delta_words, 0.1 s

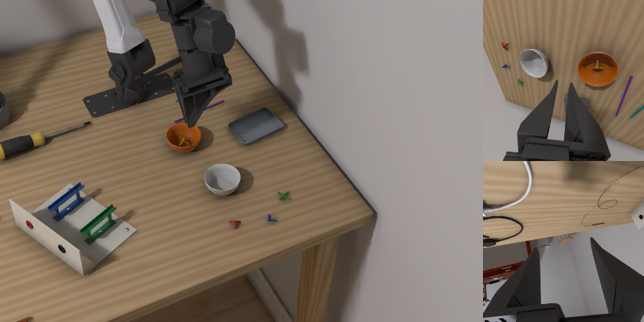R -665 1047 778, 61 72 -34, 61 -15 78, 75. L -79 1064 1116, 23 94 -25, -30 31 90, 17. Camera 1167, 1 73 69, 100 -2 0

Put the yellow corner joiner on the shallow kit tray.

L left 3 down 2 away 8 tipaway 3 cw 6 tipright 5
